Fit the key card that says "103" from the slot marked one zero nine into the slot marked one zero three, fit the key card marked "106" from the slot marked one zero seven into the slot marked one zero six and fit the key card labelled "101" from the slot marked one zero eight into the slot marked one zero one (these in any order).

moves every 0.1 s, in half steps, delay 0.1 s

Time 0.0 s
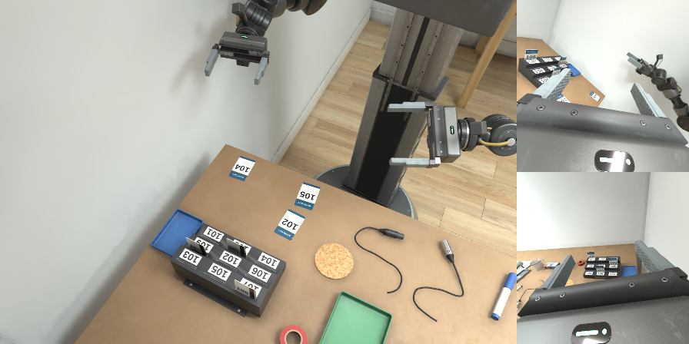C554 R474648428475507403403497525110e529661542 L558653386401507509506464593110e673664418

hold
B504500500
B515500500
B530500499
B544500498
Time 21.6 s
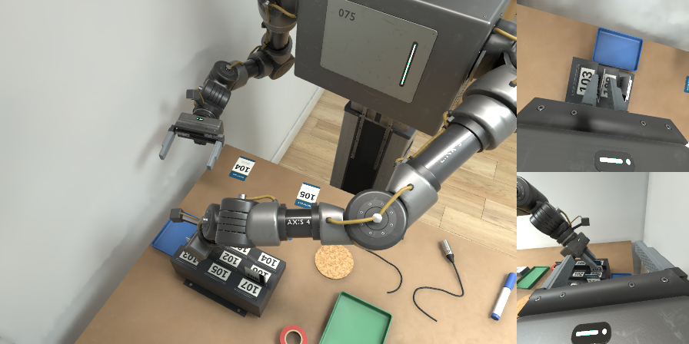C554 R445681391474507404404497526110e502693504 L448716355456587524547500588018e538645329

hold
hold
L500500500500500500482
hold
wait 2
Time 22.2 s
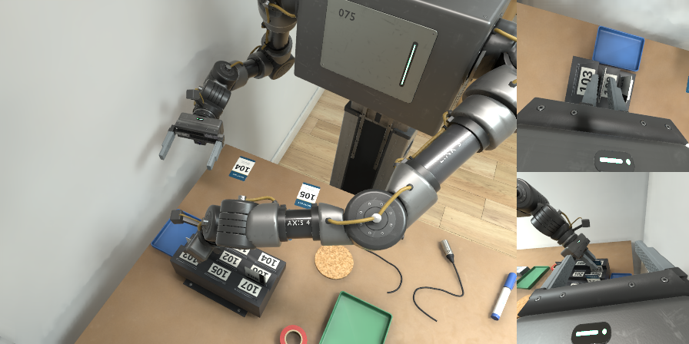C554 R445681391474507404403497526110e502693504 L448717355456587524547500588014e538646329

hold
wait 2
L502498501
L502494501
L500480500
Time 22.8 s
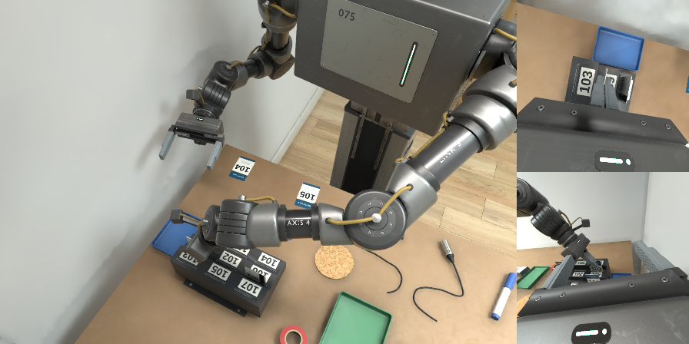C554 R445681391474507404403497526110e502693504 L448717355456587524547500588000e538646329

L500466500e500492494
L500456500
L500450500
L498438495
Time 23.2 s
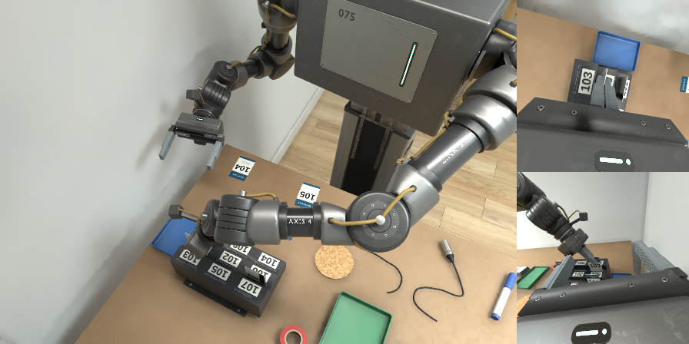C554 R445681391474507404403497526110e502693504 L448711355456587523547500588000e539644328

L494432487
L483440469
L474464453
L474496453
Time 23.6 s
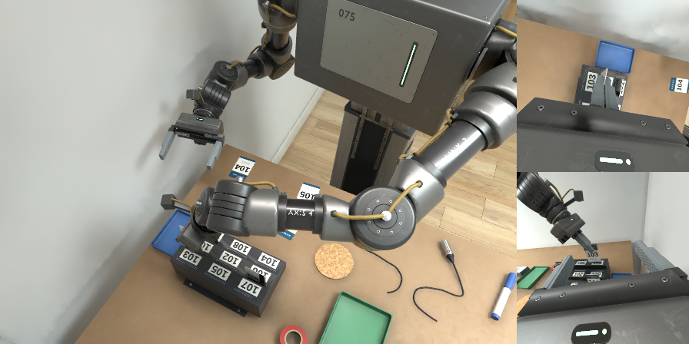C554 R445681391474507404403497526110e502693504 L447698352456587523547500588000e537636325

L481520464
L490528480
L496524492
L500514500
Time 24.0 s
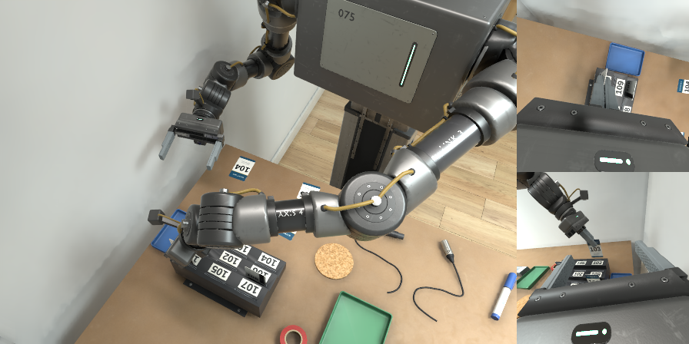C554 R445681391474507404404497526110e502693504 L443700345456587524547500588000e533633329

hold
hold
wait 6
L500502500
L501506498
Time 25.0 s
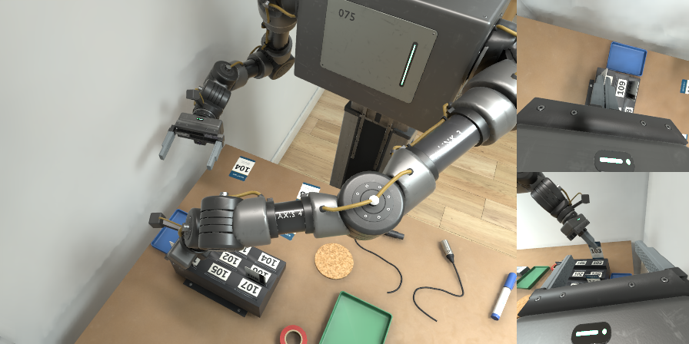C554 R445681391474507404403497526110e502693504 L443702345456587524547500588000e533634329

L500508500
L500510500
L500510500
L502510501
